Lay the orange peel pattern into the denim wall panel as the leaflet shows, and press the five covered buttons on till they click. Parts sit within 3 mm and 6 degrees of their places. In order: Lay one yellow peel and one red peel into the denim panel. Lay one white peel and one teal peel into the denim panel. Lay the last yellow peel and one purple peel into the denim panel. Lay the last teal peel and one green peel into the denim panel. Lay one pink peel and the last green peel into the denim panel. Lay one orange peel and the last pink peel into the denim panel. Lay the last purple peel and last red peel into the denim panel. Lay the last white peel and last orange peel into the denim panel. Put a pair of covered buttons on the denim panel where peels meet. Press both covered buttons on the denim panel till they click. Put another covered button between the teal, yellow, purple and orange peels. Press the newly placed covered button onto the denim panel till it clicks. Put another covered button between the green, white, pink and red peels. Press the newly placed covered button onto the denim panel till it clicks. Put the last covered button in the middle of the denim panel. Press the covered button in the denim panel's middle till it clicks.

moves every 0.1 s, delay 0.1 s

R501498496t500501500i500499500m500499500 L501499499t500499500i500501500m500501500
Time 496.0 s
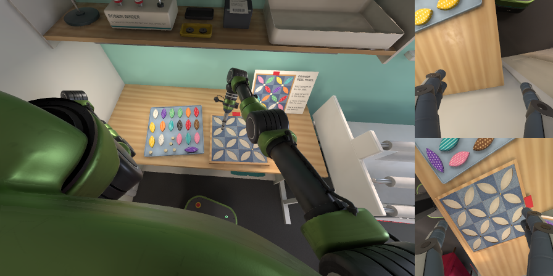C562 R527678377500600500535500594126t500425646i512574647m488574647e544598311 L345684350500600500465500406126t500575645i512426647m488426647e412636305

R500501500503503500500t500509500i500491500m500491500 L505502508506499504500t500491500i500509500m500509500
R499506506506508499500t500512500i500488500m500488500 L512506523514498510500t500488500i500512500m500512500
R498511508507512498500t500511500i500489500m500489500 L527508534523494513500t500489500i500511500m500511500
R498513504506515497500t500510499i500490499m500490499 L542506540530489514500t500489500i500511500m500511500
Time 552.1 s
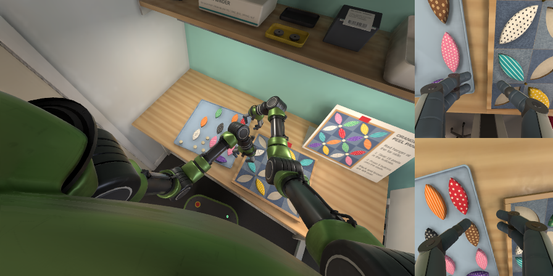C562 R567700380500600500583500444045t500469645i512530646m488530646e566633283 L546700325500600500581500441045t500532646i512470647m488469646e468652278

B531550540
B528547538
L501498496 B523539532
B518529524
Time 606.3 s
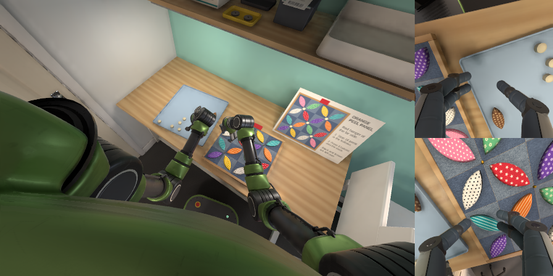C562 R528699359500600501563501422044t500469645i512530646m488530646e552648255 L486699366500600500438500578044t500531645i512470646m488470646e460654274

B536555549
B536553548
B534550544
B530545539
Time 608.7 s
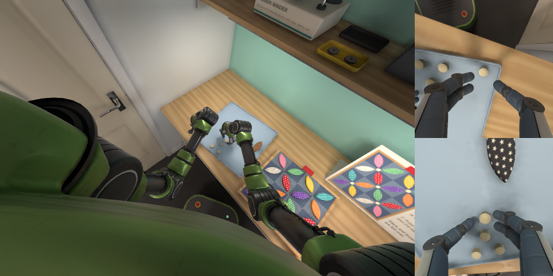C562 R529712359500600500563500422031t500475645i512523646m488524646e550648260 L486702365500600500419500559033t500525645i512475646m488475646e459653279

R500505499t500506498i500495499m500496499 L500521498500487500500t500494499i500505499m500505499
Rt500499501i500501501m500500501 L501525498500492500500t500501501i500501501m500501501
L500524498t500496499i500503499m500503499
L500519499t500503501i500499501m500499501
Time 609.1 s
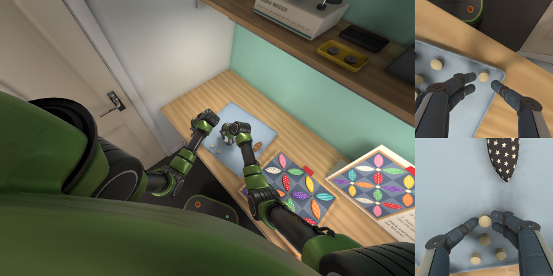C562 R529715359500600500563500422026t500479645i512521646m488522646e550648260 L486709365500600500412500547026t500521645i512478646m488478646e460653281

Ri500501500 L500514499
L500509499t500503501
L500505499
L500502499
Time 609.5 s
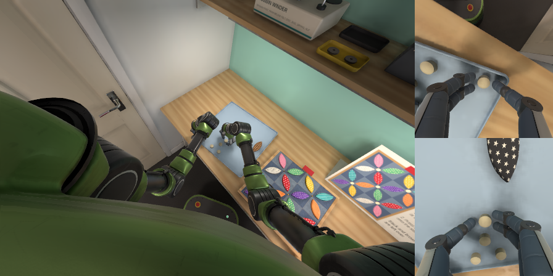C562 R529714359500600500563500422029t500477646i512522647m488523647e550648260 L486714365500600500412500547029t500523645i512477647m488477647e460653281

hold
hold
Rt500504500i500496500m500496500 Lt500496500i500504500m500505500
Rt500505500i500495500m500495500 Lt500495500i500505500
Rt500505500i500495500m500495500 Li500505500m500506500
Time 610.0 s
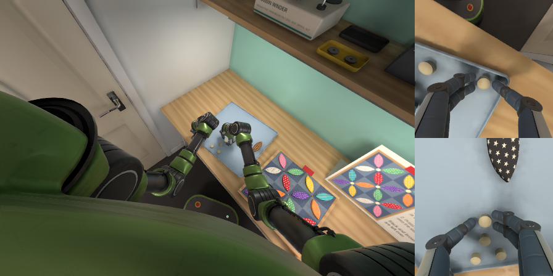C562 R529714359500600500563500422026t500478646i512521647m488521647e550648260 L486714365500600500412500547026t500522645i512479647m488479647e460653281

Rt500505500i500495500m500495500 Lt500495500i500505500m500505500
Rt500503499i500498499m500497499 Lt500497499i500503499m500503499
Rt500510496i500492497m500492497 Lt500490496i500508497m500509497
R500498499t500512495i500491497m500490497 L500498499t500488495i500509496m500510496
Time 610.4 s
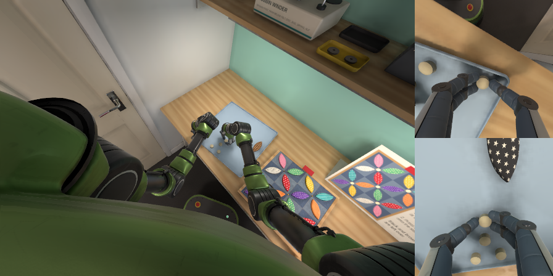C562 R529714359500600500563500422017t500483645i512516646m488517647e550648260 L486714365500600500412500547016t500517645i512484646m488483647e460653281

R500490499i500492498m500492497 L500490499t500490496i500508497
R500480498m500491497 L500480499500501500500i500507498
R500471496500501500500 L499471498500508500500
R501467494500502500500t500509497m500492497 L498467496500517500500t500490497i500507498
